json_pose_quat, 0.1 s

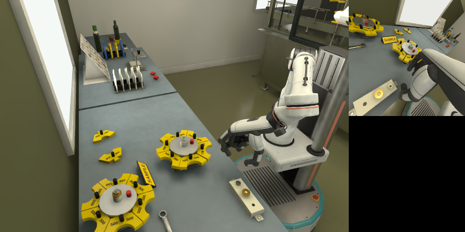R 537 347 102, 15 9 -98, 61 -79 2, 32, tips 22 29 161, 23 102 160, 9 62 106, -14 57 94, -30 56 85. Camera 894 895 700, -19 -82 -55, -97 24 -3
{"arm": {"position": [0.537, 0.347, 0.102], "rotation": [0.019, -0.943, -0.321, -0.088], "gripper": 0.032, "thumb": [0.022, 0.029, 0.161], "index": [0.023, 0.102, 0.160], "middle": [0.009, 0.062, 0.106], "ring": [-0.014, 0.057, 0.094], "little": [-0.030, 0.056, 0.085]}}

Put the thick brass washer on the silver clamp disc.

{"arm": {"position": [0.513, 0.383, 0.083], "rotation": [0.007, -0.942, -0.335, -0.027], "gripper": 0.024, "thumb": [0.023, 0.037, 0.154], "index": [0.023, 0.099, 0.156], "little": [-0.030, 0.056, 0.084]}}
